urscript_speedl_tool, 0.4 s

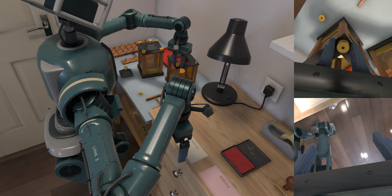R 82 564 425, 0 100 -1, 30 -1 -95, 110. L 159 635 974, 0 100 0, -84 0 55, 30. Base. Camera 1597, 0 67 75, 100 0 0

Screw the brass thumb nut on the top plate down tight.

speedl(in_tool([0.000, 0.000, 0.000, 0.00, 0.00, 0.00]), a=5) # right
rq_move(0) # right
speedl(in_tool([0.000, 0.000, -0.001, -0.01, 0.01, -2.26]), a=5) # left
rq_move(185) # left
set_base([0.000, 0.000, 0.000])
